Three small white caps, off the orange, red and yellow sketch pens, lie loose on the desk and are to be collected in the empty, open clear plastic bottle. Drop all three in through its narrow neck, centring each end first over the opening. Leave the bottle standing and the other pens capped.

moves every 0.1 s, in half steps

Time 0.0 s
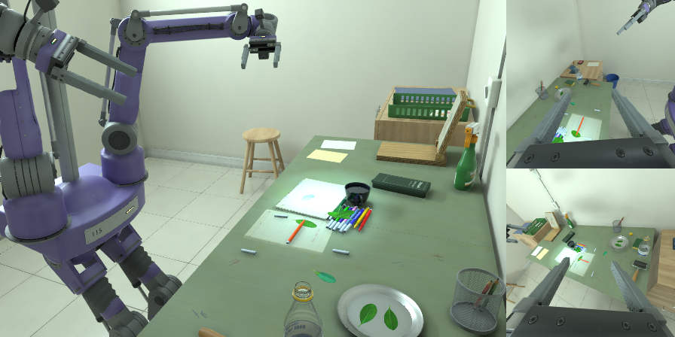C523 R439530429582554521499538407080e337511504 L498539529488535407401500512080e404513563

R500500500500500500460
R501504501494496500460
R504510504489490500460
R508520512476480498500
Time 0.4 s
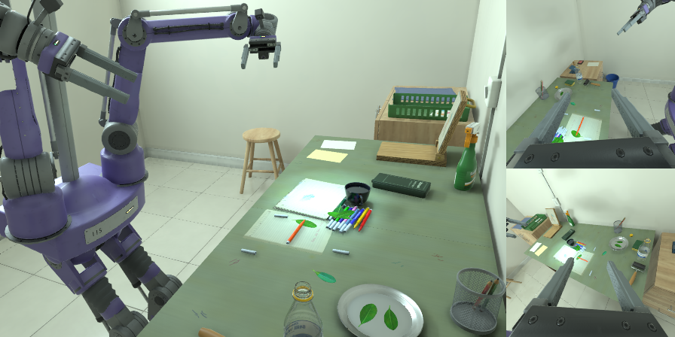C523 R439532430581555522505531405057e337511504 L498539529488536407401500512080e404513563

R512532516462470497463
R514542520452460499500
R515546522448454497500
R516548523446452496500
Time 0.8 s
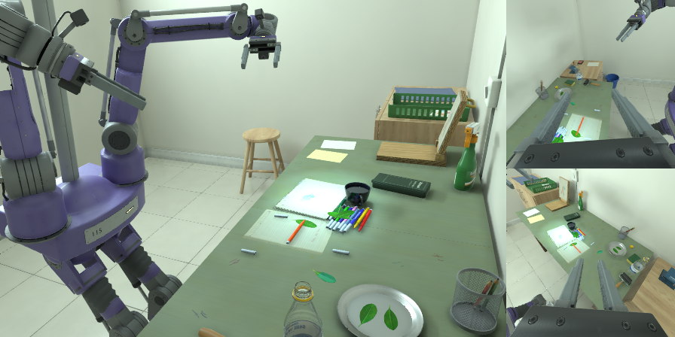C523 R443541434575562525535495407027e335511502 L498539529488536407401500512080e404513563

R516548523445450497500
R515546522445448497500
R516546520446448496500
R516548520449446496500
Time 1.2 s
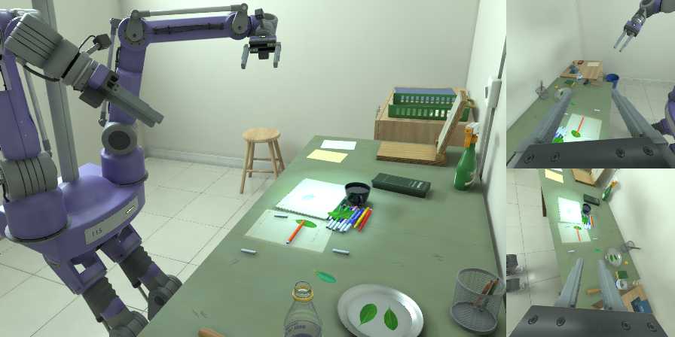C523 R446552439567570526567459438027e333510499 L498539529489536407401500512080e404513563

R516546520449446496500
R516546520451446494500
R514546520452444496500
R514546520452442496500
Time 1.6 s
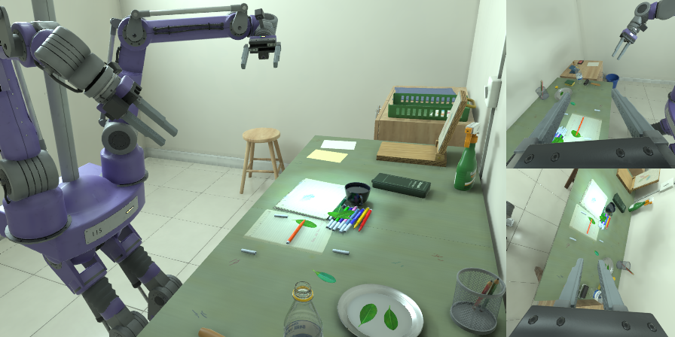C523 R450562444559577525581442490027e332510494 L498539529489536407401500512080e404513563

R515546519453442494500
R518546519453440494500
R516546520453440494500
R515546519455440493500
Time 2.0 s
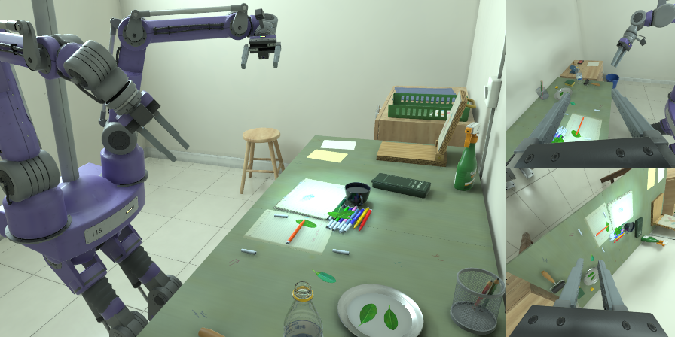C523 R453573448552583521569445547027e333509490 L498539529489536407401500512080e404513563

R516544517456438492500
R516542517458440493500
R514540517462444495500
R511532512470456495500
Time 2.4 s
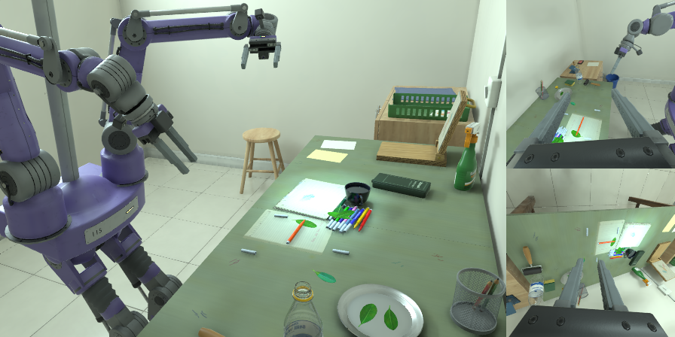C523 R457582452548586518536462585027e335509486 L498539529489536407401500512080e404513563

R507520507480472497500
R504510504490484498500
hold
hold
R500500500500500500500
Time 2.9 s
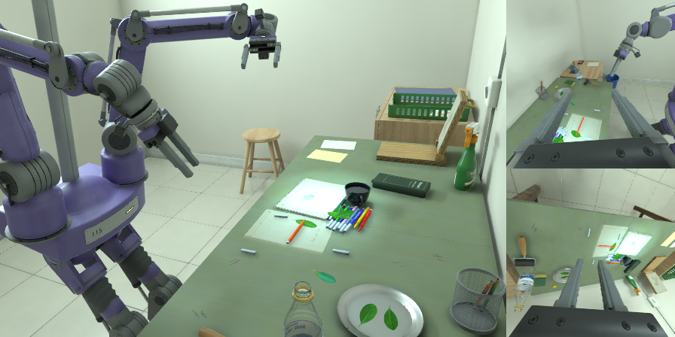C523 R458584453547587517526468591027e336509485 L498539529488536407401500512080e404513563

R501506501494494500500
R504512504487484498500
R508522509479470495500
R511532512469456493500
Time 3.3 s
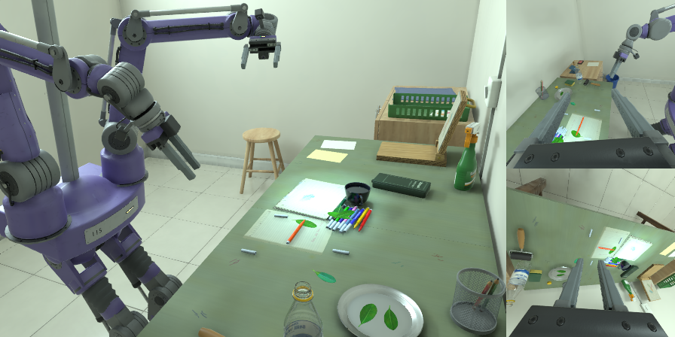C523 R459587454547587515514476596027e336509485 L498539529488536407401500512080e404513563

R517540515463446493500
R518542516461440493500
R517542515458440493500
R517542515458440493500
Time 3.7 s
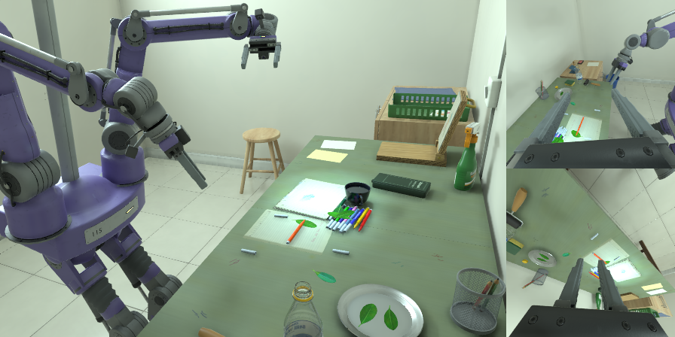C523 R462596457546588509470507595027e340508482 L498539529489536407401500512080e404513563

R517542515458440493500
R517540515456440495500
R515540513456442497500
R517540512456442500500
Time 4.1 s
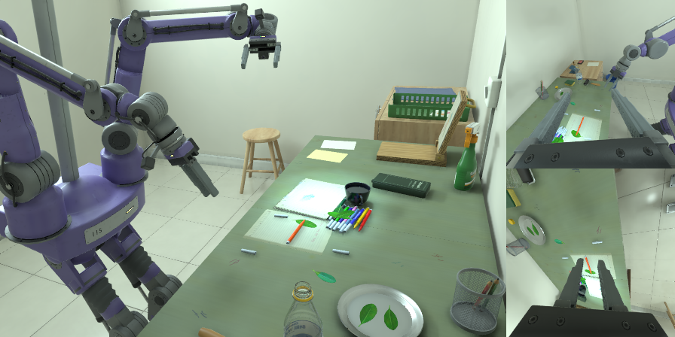C523 R466605460548588501433536565027e344509480 L498539529489536407401500512080e404513563

R517542515456442503500
R515542513457442504500
R515542513457442504500
R515542513457442507500
